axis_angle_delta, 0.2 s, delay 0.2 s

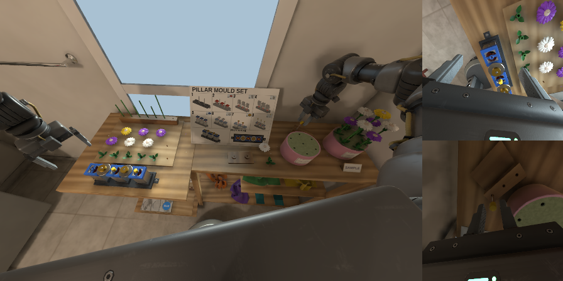R 540 -590 111, 2 0 -100, -98 -22 -2, 28. L 482 440 202, 0 0 -100, 68 -74 0, 110. Base. Head -11 54. Camera 123 -14 649, 58 -11 -81, -19 -98 0

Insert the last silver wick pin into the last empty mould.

right position: 0.0 0.0 -0.2; rotation: 0.97 -0.23 -0.03 0.5; gripper: 0.0
left position: 0.0 0.0 0.0
base: 0.0 0.0 0.0
